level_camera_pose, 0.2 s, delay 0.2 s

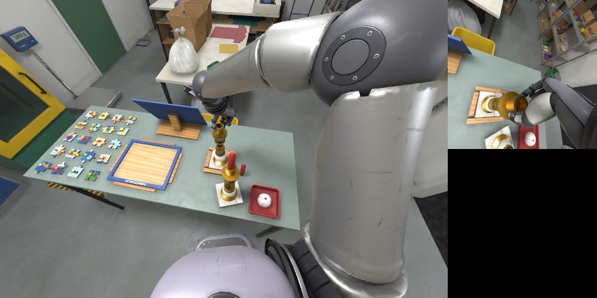R -15 420 370, -22 96 -16, 73 27 63, 18, tips 13 18 104, 12 61 106, 6 38 53, -9 36 47. Base. Head -5 57. Camera 680, 0 84 55, 100 0 0
R496605342478596484573527563018t500500500i500500500m500500500r500500500 B500500500 E500500

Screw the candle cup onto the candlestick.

R496605342489597479492521598026t500494500i501506500m500498505r500499504 E501499
